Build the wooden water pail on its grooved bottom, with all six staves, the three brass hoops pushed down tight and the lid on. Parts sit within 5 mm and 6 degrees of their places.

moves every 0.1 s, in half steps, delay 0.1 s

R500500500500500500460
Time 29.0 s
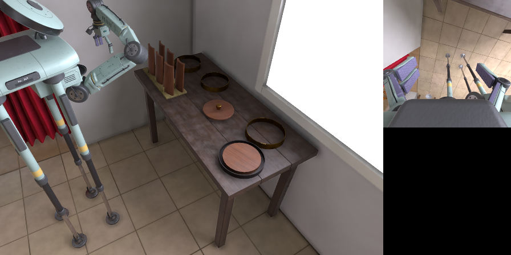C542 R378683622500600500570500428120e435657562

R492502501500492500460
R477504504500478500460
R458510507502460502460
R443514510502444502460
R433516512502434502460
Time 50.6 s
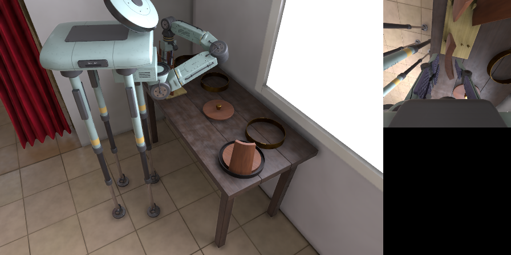C542 R466713634492599493576510564036e540666582

R498520500
hold
hold
R500500498500500500464
hold
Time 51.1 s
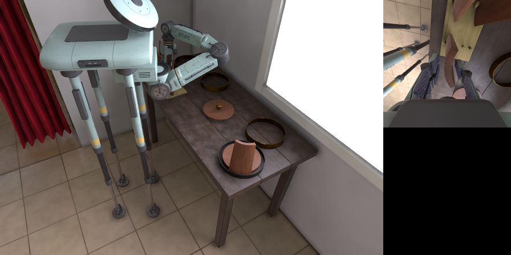C542 R465718634492599493576510564036e541669582

hold
hold
hold
hold
hold
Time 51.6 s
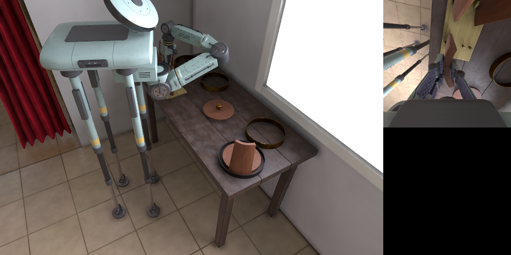C542 R465718634492599493576510564013e541669582

hold
hold
hold
hold
hold
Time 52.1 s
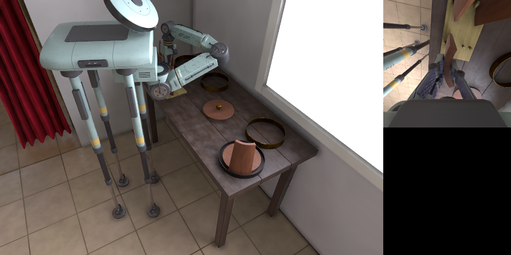C542 R465718634492599493576510564013e541669582

R500478500
R500452500e491476494
R502426502e487464494
R508412503e485464493
R530418512e494478489
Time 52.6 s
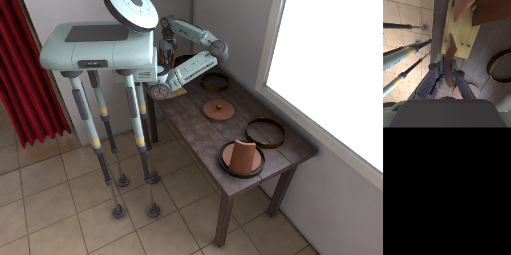C542 R466707634492599493576510564013e539665581

R556440514e504494478
R574468483500504500500e522512447
R581488444500506500500e534526413
R575500414500508500500e536534393
R568500403498508500500e527532383
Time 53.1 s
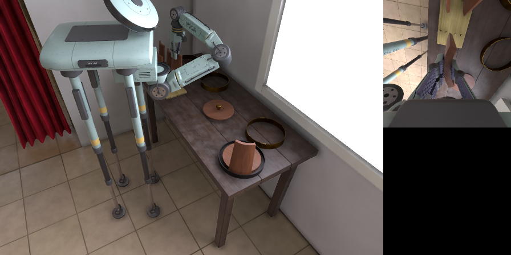C542 R482697628492599494578510562013e542665571

R561500397498508500500e508512363
R557500397498508500500e495508357
R556500392498508500500e479502346
R556500394498508500500e464504349
R555500396498508500500e443494343
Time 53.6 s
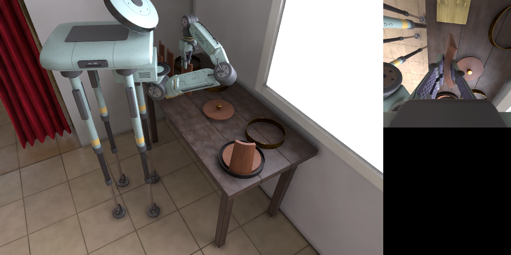C542 R497697602491599495582510557013e544670536

R556502394498508500500e421490339
R554502394498508500500e403488348
R552504394498508500500e389490360
R552504394498508500500e380492377
R553508390498508500500e371492391
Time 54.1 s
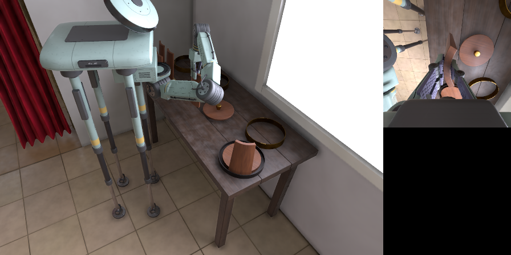C542 R511698575490599495586511551013e524669497

R551510389498508500500e368490411
R546510394498508500500e370484432
R546512394498508500500e384494446
R544514390498508500500e394498458
R545518388498508500500e402498470
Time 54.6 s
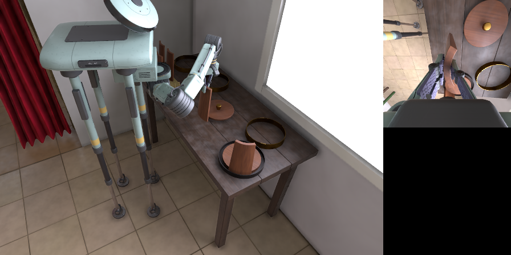C542 R523700548490599495589511544013e492667476

R542518390498508500500e412494480
R542518392498508500500e423488490
R544518392498508500500e443500490
R544518390498508500500e456496496
R544518392500508498500e462496497
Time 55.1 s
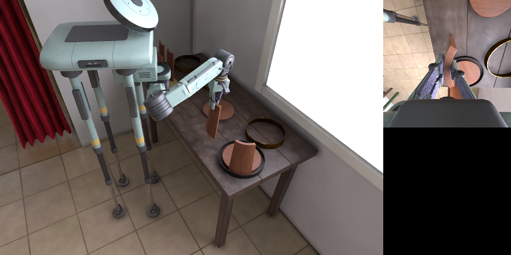C542 R534705519489599496592512538013e471667470

R542518390498508498500e476502498
R542518390498508500500e493516493
R544520394498506500500e507520493
R543518396498506500500e511520494
R533516417498506500500e513512496
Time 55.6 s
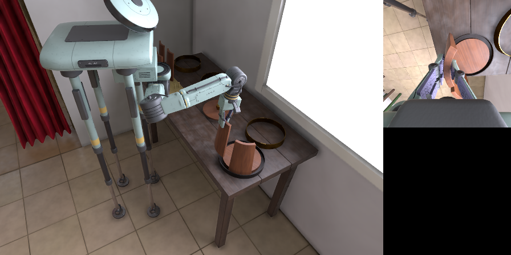C542 R544710492488599497594512532013e466669469

R525510441e508496501
R516506470e503488505
hold
hold
hold
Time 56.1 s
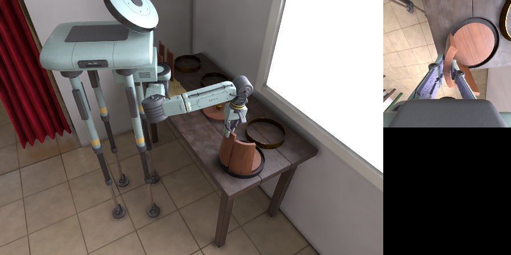C542 R548712481488599497595512529013e468669469

R502498500500502500500
hold
R502502498
R505506497
R507508495
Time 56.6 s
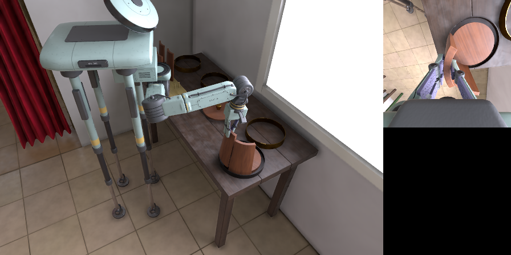C542 R548712481488599497595512529013e468669469

R505512497
R502516500
R500522500
R500522500
R500520500
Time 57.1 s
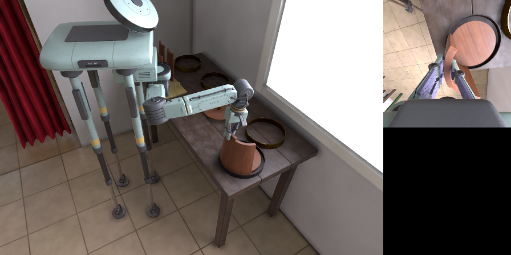C542 R549716480488599497595512529013e469672468

R500514500
hold
R500500500500500498500
hold
hold
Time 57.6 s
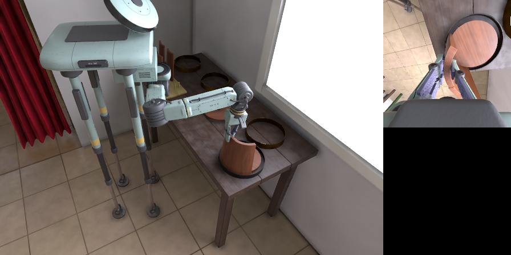C542 R549719480489599496595512528013e468673468

R500502500
R500506500
R500500500
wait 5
R500500500500500500523
hold
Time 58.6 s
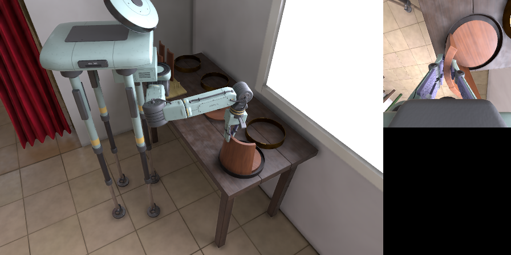C542 R549719480489599496595512529013e468674468

hold
hold
hold
hold
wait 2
R504478503
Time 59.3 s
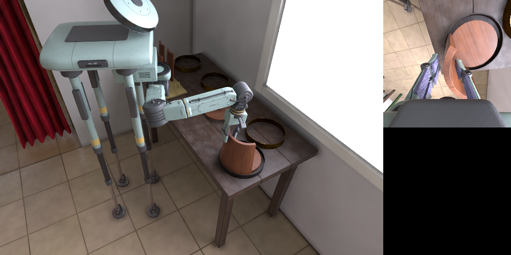C542 R549719480489599496595512529036e468674468

R505452505
R508424512e516462515
R509412526e519452520
R503432560500498500500e519458520
R497466595
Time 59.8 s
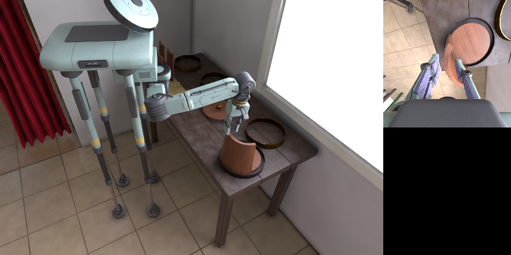C542 R550705483489599497595511529036e471667470

R491492614500496500500
R491500614
R489504616e540502505
R491504618502498500500e547500509
R491504618502496500500e548490517
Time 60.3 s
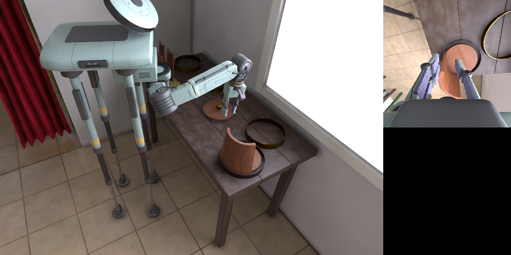C542 R549701509490599496595511531036e477663473

R489504616502496500500e553492520
R487504616502496500500e563496524
R487504618e568498527
R483504615502498500500e565488534
R479502616502496500500e560476541
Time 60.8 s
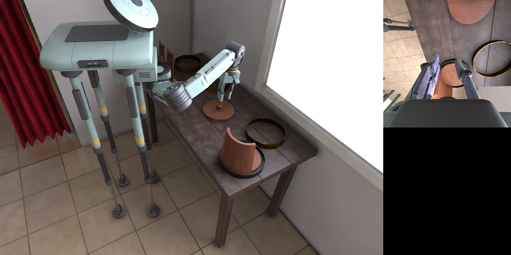C542 R546702539490599496594511534036e492662478

R475502615e567486545
R473502613502496500500e577498548
R469504612e584510552
R466504612502496500500e581506559
R459504613e583510570
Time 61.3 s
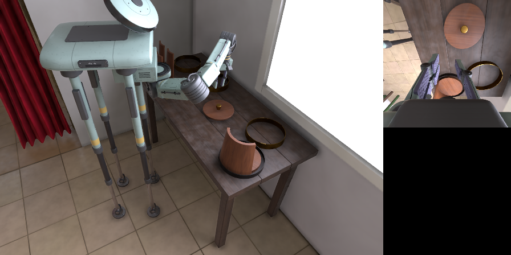C542 R540702568490599495592511536036e510659490

R458504610500496500500e578506577
R454502608e576510585
R452502605502496498500e569508590
R449502603e564510595
R445504602502496500500e557508602
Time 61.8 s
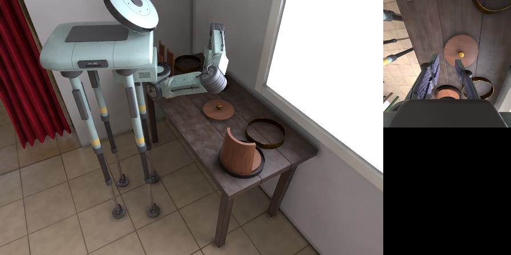C542 R528703596490599495591511539036e529660511

R441504601e544498606
R439502601502496500500e541506613
R436500596e530506613
R432502595502496500500e529518623
R431504591e513508618
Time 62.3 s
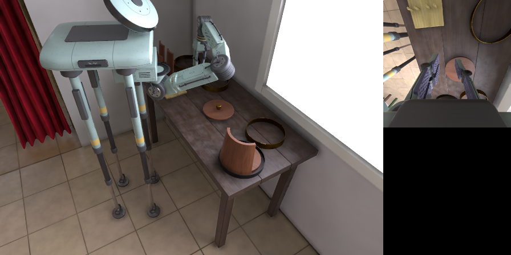C542 R513704622491599495590511542036e541661539

R429502589502498500500e500498612
R427502588502498500500e495508617
R425502590502496500500e488510620
R425504586e476500611
R425502588502496500500e465488605
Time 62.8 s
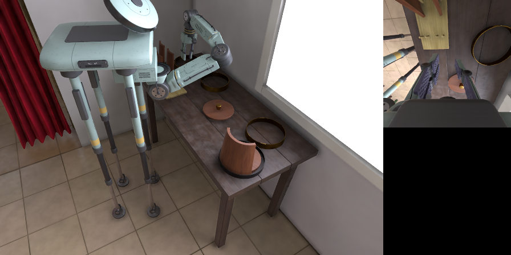C542 R494705645490599495589511544036e541663570

R425500588e462504607
R427502588502496500500e460520611
R427504586
R430504581502498498500
R443500567502498498500
